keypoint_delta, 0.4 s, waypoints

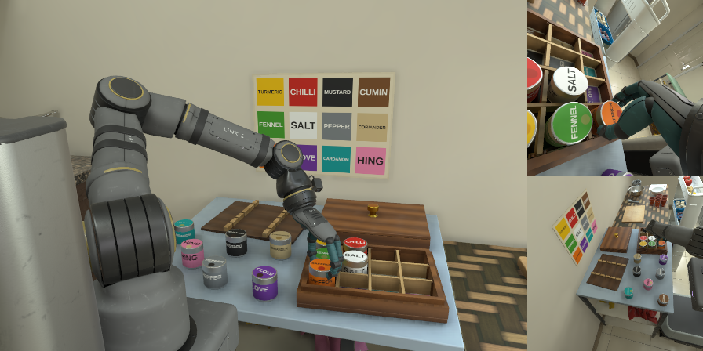R 100 409 706, 1 100 -1, 53 -1 -85, 43, tips 13 10 104, 18 65 105, 3 66 105. Base. Camera 478, -1 30 95, 100 3 0

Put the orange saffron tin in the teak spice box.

R500508500508500488492500512t500510499i499493499m500497500 B500500500
